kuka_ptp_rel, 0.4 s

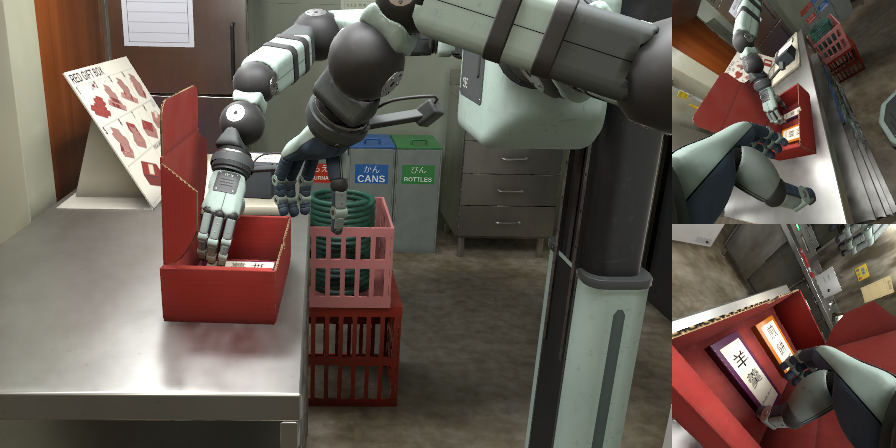R joints 89 8 72 79 34 -4 -107, 508 101 892, 18 -1 -98, 5 100 0, 52, tips 13 9 105, 18 76 105, 3 70 105, -11 70 102. L joints 138 94 57 122 70 -22 -112, 368 328 1021, 0 0 -100, -53 85 0, 62, tips 13 -2 104, 18 -76 105, 3 -77 105, -10 -77 102. Torso joints 774. Base. Camera 375 1040 1244, -4 -95 -31, -100 3 2

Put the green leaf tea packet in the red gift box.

R: PTP_REL {A1 7.90, A2 8.35, A3 5.78, A4 12.29, A5 7.40, A6 -1.16, A7 5.05}
R: GRIP(48.9)
R: SET_index({index_x -1.2, index_y -5.4, index_z 0.0})
L: PTP_REL {A1 -0.01, A2 -0.18, A3 -0.03, A4 0.06, A5 -0.13, A6 0.04, A7 0.22}
